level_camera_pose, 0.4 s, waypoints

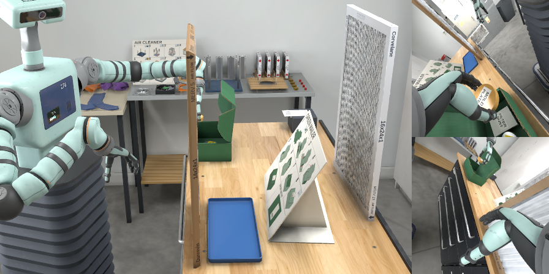R -274 701 1382, 0 100 0, 76 0 64, 80, tips 13 -7 104, 18 85 105, 3 86 106. L -54 700 1869, 1 100 1, -12 -1 99, 53, tips 13 -6 104, 17 -72 106, 3 -71 105. Base. Camera 1821, -1 39 92, 100 2 0
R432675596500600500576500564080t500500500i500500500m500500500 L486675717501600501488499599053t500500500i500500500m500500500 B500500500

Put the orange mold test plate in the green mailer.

R432675596500600500577500564080t500500501 L486675717500600500487500599040t501483499i500510499m500507499 B512611553
